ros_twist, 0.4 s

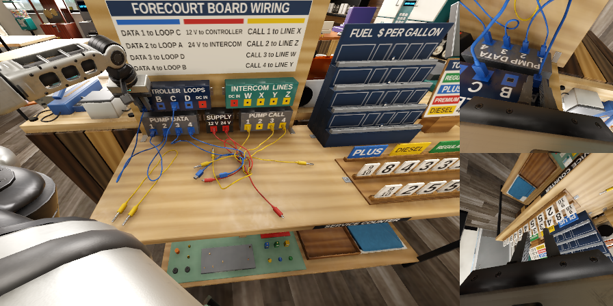R 443 -331 242, 64 0 -77, 0 100 0, 27. L 422 599 185, 34 26 -91, -60 80 1, 15. Base. Head 32 43. Camera 108 41 472, 63 38 -68, 52 -85 0

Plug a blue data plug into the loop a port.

right_twist: {linear: {x: 0.000, y: 0.000, z: 0.000}, angular: {x: 0.00, y: 0.00, z: 0.00}}
right_gripper: {position: 0.027}
left_twist: {linear: {x: -0.006, y: -0.002, z: 0.000}, angular: {x: 0.00, y: 0.00, z: 0.00}}
left_gripper: {position: 0.000}
cmd_vel: {linear: {x: 0.000, y: 0.000}, angular: {z: 0.000}}
head: {pan: 0.00, tilt: 0.00}
